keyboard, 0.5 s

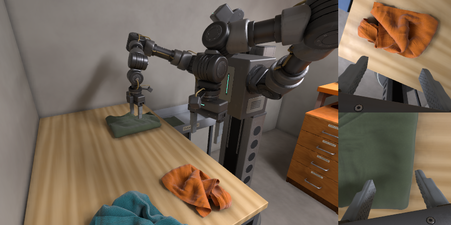R -182 414 953, -5 100 5, 68 7 -73, 63. L 113 298 527, 0 100 0, -69 0 72, 80. Base. Camera 1320, 0 39 92, 100 0 0

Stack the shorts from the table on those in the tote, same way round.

R> d8 f11 s9 i1 e11 z3
